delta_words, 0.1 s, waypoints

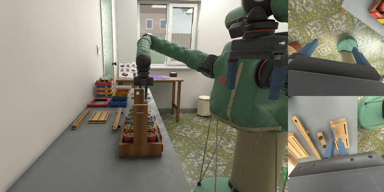R -3 242 967, 0 100 0, 100 0 5, 15. L 264 81 419, 0 100 0, -30 0 95, 110. Base. Camera 351, 0 23 97, 100 -1 0

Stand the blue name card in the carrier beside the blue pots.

R left 6 down 20 away 8 tipaway 0 L near 1 B500500499
